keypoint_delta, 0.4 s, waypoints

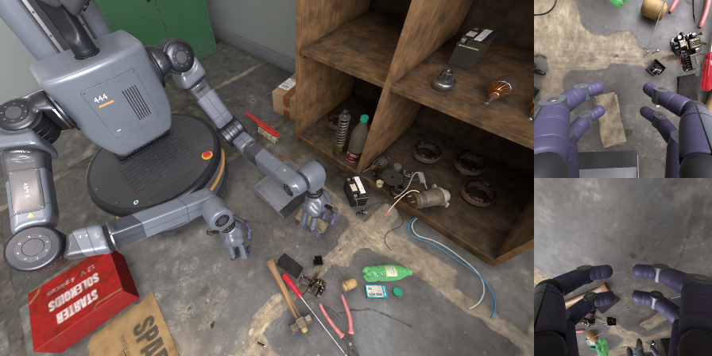R -170 925 376, 17 99 1, -3 0 100, 26, tips 22 -23 156, 22 23 156, -22 23 156, -22 -23 156. L 137 921 443, 17 95 -25, -75 -4 -66, 61, tips 22 40 176, 22 -40 176, -22 -40 176, -22 40 176. Camera 1019, -7 80 60, 100 9 0

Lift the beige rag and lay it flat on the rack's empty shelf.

R560510537502499496501499505t500500500i500499500m500500500r500501500 L474498576466515550454508574t500500500i500500500m500500500r500501500
